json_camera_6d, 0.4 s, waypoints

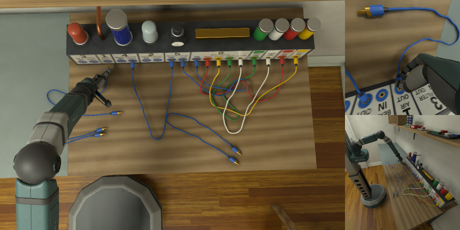R -263 -168 1260, 50 -67 55, -62 17 77, 4, tips 15 34 124, 16 59 125, 7 45 63. Base. Camera 1276, 1 -13 -99
{"arm": {"position": [-0.263, -0.168, 1.260], "rotation": [0.610, 0.721, 0.329, -0.616, 0.171, 0.769], "gripper": 0.004, "thumb": [0.015, 0.034, 0.124], "index": [0.016, 0.059, 0.125], "middle": [0.007, 0.045, 0.063]}, "base": [0.000, 0.000, 0.000]}

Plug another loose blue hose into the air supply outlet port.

{"arm": {"position": [-0.265, -0.182, 1.261], "rotation": [0.638, 0.716, 0.282, -0.599, 0.233, 0.766], "gripper": 0.000, "thumb": [0.016, 0.042, 0.121], "index": [0.018, 0.051, 0.122], "middle": [0.007, 0.045, 0.063]}, "base": [0.000, 0.000, 0.000]}
